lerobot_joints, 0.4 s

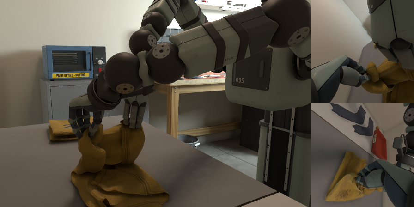R joints 137 -1 34 93 14 -23 -49, 524 1 141, 1 -25 -97, 50 84 -21, 0, tips 13 37 104, 17 48 105, 4 45 106, -10 41 102. L joints 108 12 39 56 -15 -39 -56, 643 -1 139, 1 -32 -95, -40 87 -29, 1, tips 13 -31 105, 18 -43 105, 7 -45 106, -11 -38 102. Torso joints 668. Base. Camera 793 560 310, -49 -85 -19, -87 50 1
{"right_j1.pos": 137.0, "right_j2.pos": -0.7, "right_j3.pos": 34.4, "right_j4.pos": 93.3, "right_j5.pos": 14.1, "right_j6.pos": -22.9, "right_j7.pos": -48.9, "right_grip.pos": 0, "right_thumb_x.pos": 13.4, "right_thumb_y.pos": 37.0, "right_thumb_z.pos": 103.9, "right_index_x.pos": 16.7, "right_index_y.pos": 47.8, "right_index_z.pos": 104.5, "right_middle_x.pos": 3.7, "right_middle_y.pos": 45.5, "right_middle_z.pos": 106.1, "right_ring_x.pos": -10.4, "right_ring_y.pos": 40.7, "right_ring_z.pos": 102.4, "left_j1.pos": 107.9, "left_j2.pos": 12.1, "left_j3.pos": 39.1, "left_j4.pos": 56.0, "left_j5.pos": -14.9, "left_j6.pos": -39.1, "left_j7.pos": -56.1, "left_grip.pos": 1, "left_thumb_x.pos": 13.1, "left_thumb_y.pos": -30.5, "left_thumb_z.pos": 104.7, "left_index_x.pos": 18.0, "left_index_y.pos": -43.3, "left_index_z.pos": 105.4, "left_middle_x.pos": 7.3, "left_middle_y.pos": -44.6, "left_middle_z.pos": 105.9, "left_ring_x.pos": -10.7, "left_ring_y.pos": -38.3, "left_ring_z.pos": 102.3, "t1.pos": 667.8, "forward.pos": 0.0, "left.pos": 0.0, "turn_left.pos": 0.0}

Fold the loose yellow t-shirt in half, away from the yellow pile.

{"right_j1.pos": 132.2, "right_j2.pos": -9.1, "right_j3.pos": 35.2, "right_j4.pos": 87.6, "right_j5.pos": 16.4, "right_j6.pos": -21.8, "right_j7.pos": -45.9, "right_grip.pos": 0, "right_thumb_x.pos": 16.4, "right_thumb_y.pos": 64.7, "right_thumb_z.pos": 87.3, "right_index_x.pos": 16.7, "right_index_y.pos": 32.2, "right_index_z.pos": 97.2, "right_middle_x.pos": 4.2, "right_middle_y.pos": 33.2, "right_middle_z.pos": 99.9, "right_ring_x.pos": -10.5, "right_ring_y.pos": 41.0, "right_ring_z.pos": 101.7, "left_j1.pos": 102.7, "left_j2.pos": 17.1, "left_j3.pos": 38.8, "left_j4.pos": 55.5, "left_j5.pos": -19.9, "left_j6.pos": -39.4, "left_j7.pos": -59.5, "left_grip.pos": 0, "left_thumb_x.pos": 17.2, "left_thumb_y.pos": -62.4, "left_thumb_z.pos": 88.2, "left_index_x.pos": 15.9, "left_index_y.pos": -25.7, "left_index_z.pos": 96.4, "left_middle_x.pos": 4.4, "left_middle_y.pos": -33.7, "left_middle_z.pos": 99.8, "left_ring_x.pos": -10.6, "left_ring_y.pos": -38.0, "left_ring_z.pos": 102.1, "t1.pos": 667.8, "forward.pos": 0.0, "left.pos": 0.2, "turn_left.pos": 0.0}
